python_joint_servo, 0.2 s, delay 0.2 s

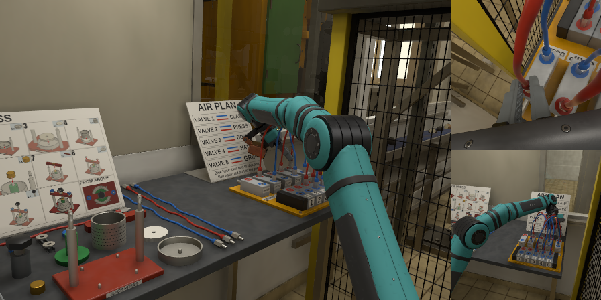R joints 36 35 59 -39 101 -68, 694 -622 90, -55 -36 -75, -50 86 -4, 12. Base. Camera 70 540 402, 60 -76 -22, -78 -63 4
arm.servo_j([0.622, 0.607, 1.025, -0.674, 1.761, -1.180])
arm.gripper.move(0.012)
base.move(0.000, 0.000, 0.000)

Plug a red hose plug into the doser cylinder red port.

arm.servo_j([0.620, 0.607, 1.057, -0.679, 1.735, -1.155])
arm.gripper.move(0.000)
